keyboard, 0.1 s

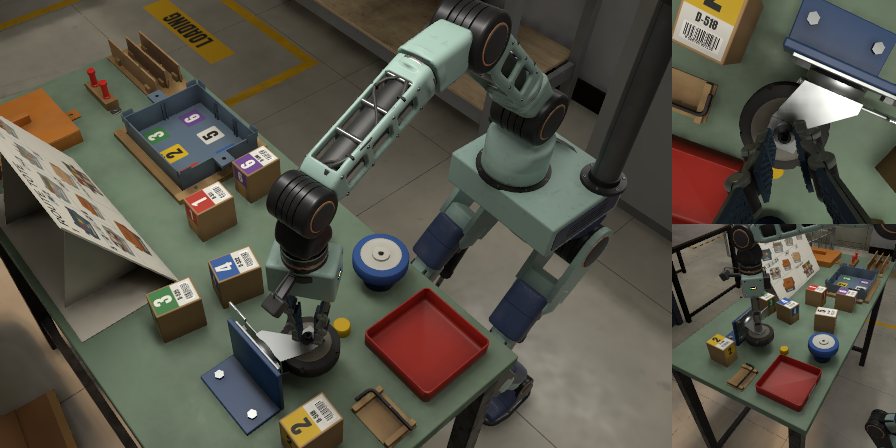R -36 912 594, 0 100 0, -98 0 21, 21. Base. Camera 1025, 1 75 66, 100 -1 0

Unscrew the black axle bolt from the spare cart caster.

> f1
